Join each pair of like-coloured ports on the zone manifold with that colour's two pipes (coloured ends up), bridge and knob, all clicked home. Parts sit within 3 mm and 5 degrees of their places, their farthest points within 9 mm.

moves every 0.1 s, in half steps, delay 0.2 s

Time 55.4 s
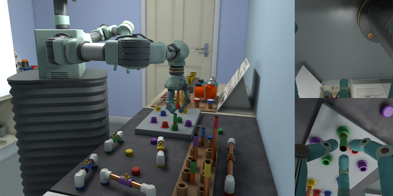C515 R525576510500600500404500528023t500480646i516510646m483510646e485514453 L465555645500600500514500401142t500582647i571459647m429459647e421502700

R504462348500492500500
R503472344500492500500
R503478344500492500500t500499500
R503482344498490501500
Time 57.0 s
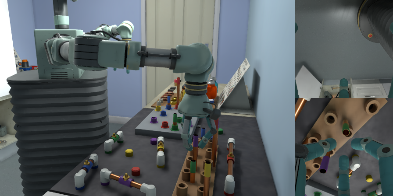C515 R528579424500600500401500512027t500478646i518511646m482511646e458512428 L465555645500600500514500401142t500582647i571459647m429459647e421502700

hold
hold
hold
R499498502500498500500
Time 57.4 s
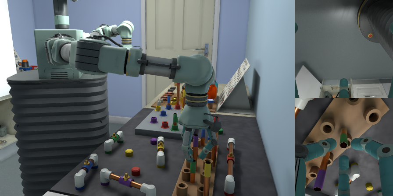C515 R528584422500600500401500512027t500478646i518511646m482511646e458515428 L465555645500600500514500401142t500582647i571459647m429459647e421502700

hold
hold
hold
R496508501
R496522501
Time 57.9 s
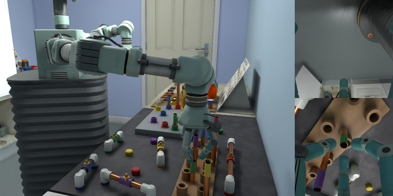C515 R528584422500600500401500511027t500478646i518511646m482511646e459515428 L465555645500600500514500401142t500582647i571459647m429459647e421502700

R496534501
R498536501t500503500i497498500m502498500
R500528500499500498500t500510500i496498500m508495500
R498518501i496498500m505497500
